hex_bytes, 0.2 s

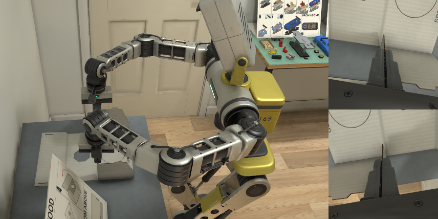R -173 961 1049, 1 99 -12, -98 -1 -20, 1. L -143 961 836, -3 98 17, 100 1 8, 1. Base. Camera 1068, 6 65 76, 100 -9 0

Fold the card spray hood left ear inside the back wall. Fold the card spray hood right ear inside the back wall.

80982580B8087EF9B2FFF7F87D27FB7FB802650FFE800800800
